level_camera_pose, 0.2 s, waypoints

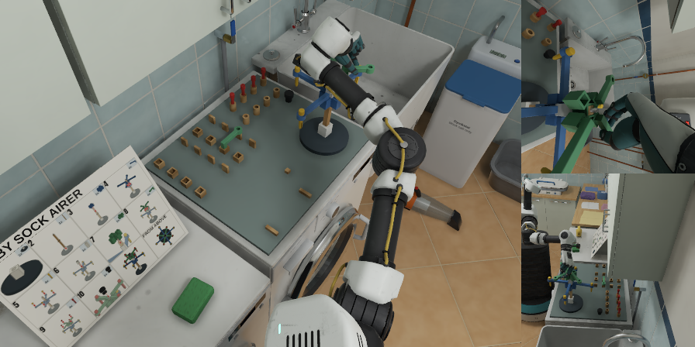R 254 760 965, 55 83 1, -4 1 100, 10, tips 15 34 124, 24 59 126, 6 59 125, -11 43 56, -22 42 51. Base. Camera 1901, 0 79 62, 100 0 0
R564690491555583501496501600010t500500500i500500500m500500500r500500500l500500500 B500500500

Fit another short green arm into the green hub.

R564690491555583501496501600000t500506498i499496499m500498499l501500501
